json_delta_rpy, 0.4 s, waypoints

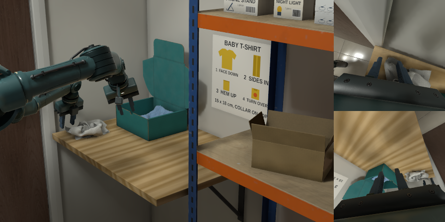R 618 65 197, 39 31 -87, -88 40 -25, 31. L 562 461 44, 1 39 -92, 99 13 7, 40. Base. Camera -267 -1405 754, 56 77 -31, 81 -59 -1

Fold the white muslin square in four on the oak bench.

{"right": {"position": {"x": 0.3, "y": 0.3, "z": -0.1}}, "left": {"position": {"x": 0.4, "y": 9.0, "z": -22.8}}}
